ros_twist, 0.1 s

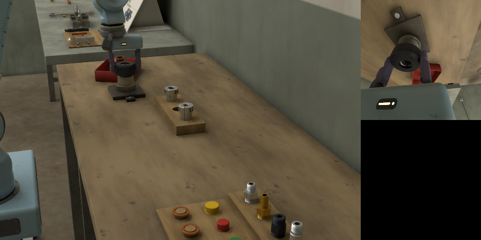R 421 208 78, -1 -1 -100, -100 10 1, 57. Camera 202 -1179 489, 26 89 -38, 96 -28 -1

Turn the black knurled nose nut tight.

twist: {linear: {x: 0.013, y: 0.043, z: 0.009}, angular: {x: 0.06, y: -0.07, z: -1.87}}
gripper: {position: 0.048}
